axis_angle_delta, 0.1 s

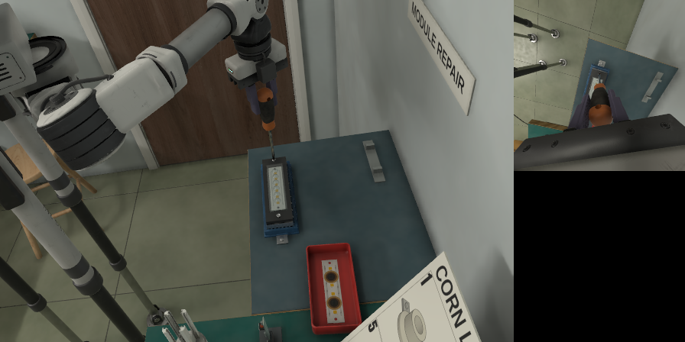R 616 -170 210, 0 0 -100, 99 11 0, 31. Camera 358 -880 759, 20 69 -70, 89 -43 -16

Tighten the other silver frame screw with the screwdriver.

position: -0.1 0.1 -0.3; rotation: 0.00 0.00 -1.00 29.5; gripper: 2.2
